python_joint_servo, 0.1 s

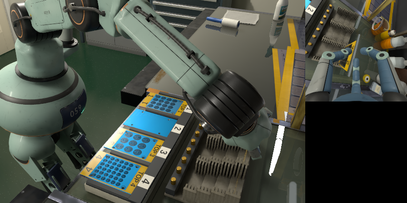R joints 28 58 43 47 87 -31, 641 -154 1016, 20 68 -71, 98 -16 12, 25, tips 0 -21 147, 18 10 147, -18 10 146. Torso joints 284. Base. Camera 613 -677 1428, -29 77 -57, 93 36 1
arm.servo_j([0.494, 1.010, 0.744, 0.825, 1.518, -0.534])
arm.gripper.move(0.025)
arm.move_thumb(0.000, -0.021, 0.147)
arm.move_index(0.018, 0.010, 0.147)
arm.move_middle(-0.018, 0.010, 0.146)
torso.move(0.284)
base.move(0.000, 0.000, 0.000)

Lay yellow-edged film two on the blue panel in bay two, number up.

arm.servo_j([0.491, 1.034, 0.764, 0.823, 1.484, -0.551])
arm.gripper.move(0.015)
arm.move_thumb(0.000, -0.015, 0.147)
arm.move_index(0.013, 0.008, 0.147)
arm.move_middle(-0.014, 0.008, 0.146)
